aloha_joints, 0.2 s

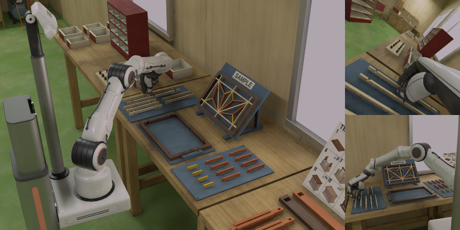R joints -44 47 63 30 58 -92, 513 638 24, -1 11 -99, -11 99 11, 0, tips 22 56 175, 33 77 178, 9 78 178, -14 57 88, -30 57 79. Torso joints 382. Base. Camera -160 -1535 1233, 30 80 -51, 93 -36 -2
[-0.772, 0.825, 1.098, 0.521, 1.010, -1.597, 0.00, 0.022, 0.056, 0.175, 0.033, 0.077, 0.178, 0.009, 0.078, 0.178, -0.014, 0.057, 0.088, -0.030, 0.057, 0.079, 0.382, 0.000, 0.000, 0.000]

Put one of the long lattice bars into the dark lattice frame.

[-0.771, 0.820, 1.094, 0.513, 1.019, -1.592, 0.00, 0.025, 0.083, 0.164, 0.030, 0.063, 0.172, 0.008, 0.064, 0.171, -0.014, 0.058, 0.084, -0.030, 0.058, 0.076, 0.382, 0.000, 0.000, 0.000]
